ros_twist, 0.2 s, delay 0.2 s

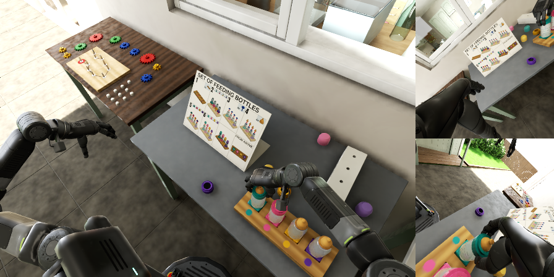R 459 -138 144, 0 -1 -100, 5 100 -1, 45, tips 15 16 124, 24 76 125, 6 77 125, -10 41 59, -21 40 54. L 330 434 293, 0 -1 -100, -94 34 0, 96, tips 15 12 123, 21 -106 124, 4 -106 125, -13 -107 122, -28 -104 102. Base. Camera 97 -199 974, 49 33 -81, 45 -89 -10

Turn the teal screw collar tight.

right_twist: {linear: {x: -0.001, y: 0.002, z: -0.001}, angular: {x: -0.01, y: 0.00, z: -1.12}}
right_gripper: {position: 0.030}
right_thumb: {thumb_x: 0.000, thumb_y: 0.000, thumb_z: 0.000}
right_index: {index_x: 0.000, index_y: 0.000, index_z: 0.000}
right_middle: {middle_x: 0.000, middle_y: 0.000, middle_z: 0.000}
right_ring: {ring_x: 0.000, ring_y: 0.000, ring_z: 0.000}
right_little: {little_x: 0.000, little_y: 0.000, little_z: 0.000}
left_twist: {linear: {x: 0.000, y: 0.000, z: 0.000}, angular: {x: 0.00, y: 0.00, z: 0.00}}
left_gripper: {position: 0.096}
left_thumb: {thumb_x: 0.000, thumb_y: 0.000, thumb_z: 0.000}
left_index: {index_x: 0.000, index_y: 0.000, index_z: 0.000}
left_middle: {middle_x: 0.000, middle_y: 0.000, middle_z: 0.000}
left_ring: {ring_x: 0.000, ring_y: 0.000, ring_z: 0.000}
left_little: {little_x: 0.000, little_y: 0.000, little_z: 0.000}
cmd_vel: {linear: {x: 0.000, y: 0.000}, angular: {z: 0.00}}
